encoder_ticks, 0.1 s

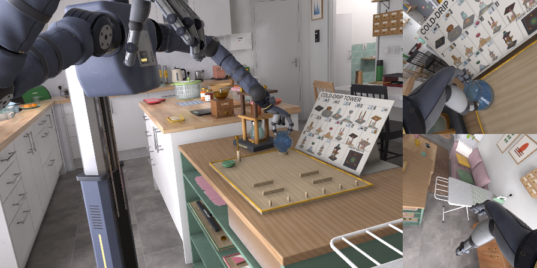R joints -18 69 60 116 81 -98 8, 374 -500 499, 0 0 -100, 100 0 0, 96, tips 15 -12 123, 21 106 124, 4 106 125, -13 107 122, -28 104 102. L joints 75 65 -120 84 30 -35 98, 528 489 111, 0 0 -100, -87 -50 0, 45, tips 15 -16 124, 24 -76 125, 6 -76 125, -10 -40 62, -21 -40 56. Torso joints 875. Base. Camera 564 -992 496, -27 93 -24, 96 25 -9
1846,2836,2729,3373,2969,931,2143,96,15,-12,123,21,106,124,4,106,125,-13,107,122,-28,104,102,2899,2785,678,3006,2385,1651,3162,45,15,-16,124,24,-76,125,6,-76,125,-10,-40,62,-21,-40,56,875,0,0,2048

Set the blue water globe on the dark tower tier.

1846,2835,2730,3373,2968,930,2141,96,15,-12,123,21,106,124,4,106,125,-13,107,122,-28,104,102,2961,2806,643,3045,2413,1633,3138,31,17,-37,120,23,-66,123,6,-66,122,-10,-40,59,-20,-40,55,875,0,0,2048
